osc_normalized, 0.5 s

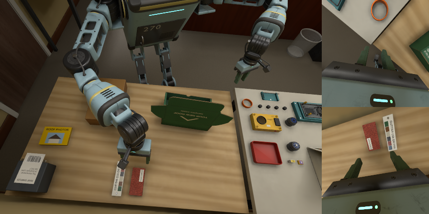R 699 -315 130, 24 -10 -97, -42 -91 -1, 82. L 486 311 127, 14 1 -99, 8 -100 0, 36. Base. Camera 841 -300 805, -43 20 -88, 34 94 5

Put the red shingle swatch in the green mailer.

[0.183, -0.022, -0.005, 0.009, -0.014, -0.022, -0.49, 0.000, 0.000, 0.000, 0.000, 0.000, 0.000, 0.35, 0.000, 0.000, 0.000]
